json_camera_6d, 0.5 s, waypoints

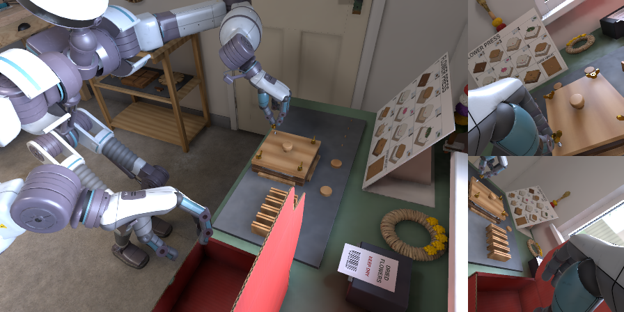R -94 166 619, 49 77 41, 83 -55 6, 46, tips 22 25 153, 30 92 154, 6 91 154. L 136 -118 1051, 12 76 64, -94 -12 31, 0, tips 21 -49 152, 25 -66 155, 9 -55 79. Base. Camera 740, -7 -74 -67
{"right": {"position": [-0.094, 0.166, 0.619], "rotation": [-0.274, -0.313, 0.909, 0.830, -0.554, 0.059], "gripper": 0.046, "thumb": [0.022, 0.025, 0.153], "index": [0.030, 0.092, 0.154], "middle": [0.006, 0.091, 0.154]}, "left": {"position": [0.136, -0.118, 1.051], "rotation": [-0.308, 0.644, -0.701, -0.944, -0.115, 0.309], "gripper": 0.000, "thumb": [0.021, -0.049, 0.152], "index": [0.025, -0.066, 0.155], "middle": [0.009, -0.055, 0.079]}, "base": [0.000, 0.000, 0.000]}

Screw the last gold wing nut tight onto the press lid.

{"right": {"position": [-0.094, 0.167, 0.618], "rotation": [-0.274, -0.313, 0.909, 0.831, -0.553, 0.060], "gripper": 0.046, "thumb": [0.022, 0.025, 0.153], "index": [0.030, 0.092, 0.154], "middle": [0.006, 0.091, 0.154]}, "left": {"position": [0.140, -0.113, 1.064], "rotation": [-0.292, 0.654, -0.698, -0.949, -0.105, 0.298], "gripper": 0.000, "thumb": [0.023, -0.063, 0.148], "index": [0.027, -0.052, 0.149], "middle": [0.009, -0.055, 0.080]}, "base": [0.000, 0.000, 0.000]}
